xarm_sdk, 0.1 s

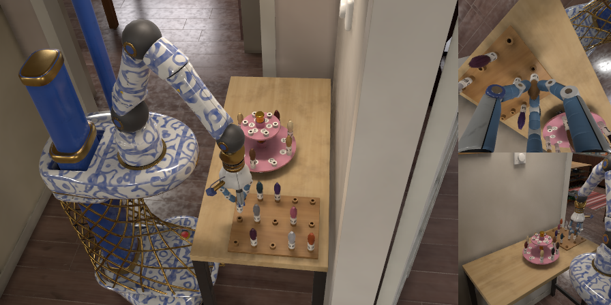R 397 -161 926, 1 0 -100, -37 93 0, 14, tips 0 -16 146, 12 7 146, -13 7 146. Base. Camera 601 -1028 2070, -16 67 -73, 99 15 -9
arm.set_servo_cartesian([396.7, -160.8, 926.1, -179.8, 0.3, -158.1])
arm.set_gripper_position(82)
arm.move_thumb(0.0, -15.7, 146.0)
arm.move_index(11.9, 6.6, 146.4)
arm.move_middle(-13.3, 7.4, 145.8)
base.move(0.0, 0.0, 0.0)

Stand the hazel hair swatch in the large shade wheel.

arm.set_servo_cartesian([407.0, -124.6, 951.5, -179.9, 0.2, -158.1])
arm.set_gripper_position(0)
arm.move_thumb(0.0, -8.3, 141.9)
arm.move_index(1.7, 0.5, 141.3)
arm.move_middle(-3.1, 1.9, 140.3)
base.move(0.0, 0.2, 0.0)
